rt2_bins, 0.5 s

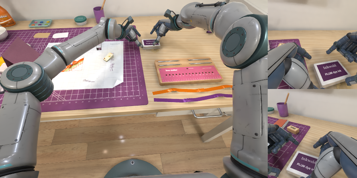R 743 -144 802, 0 54 -84, 100 2 1, 51, tips 15 -1 122, 15 95 121, 6 36 87, -9 31 78, -18 32 70. L 742 -73 790, 2 -70 -71, -100 -2 -1, 52, tips 15 1 122, 15 -95 121, 6 -36 87, -9 -32 78, -19 -32 70. Camera 123 -4 1192, 59 -3 -81, -6 -100 0

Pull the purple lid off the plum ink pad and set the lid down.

0 128 140 106 122 128 128 114 128 128 128 128 128 128 128 128 128 128 128 128 128 128 128 128 117 105 134 128 128 113 128 128 128 128 128 128 128 128 128 128 128 128 128 128 128
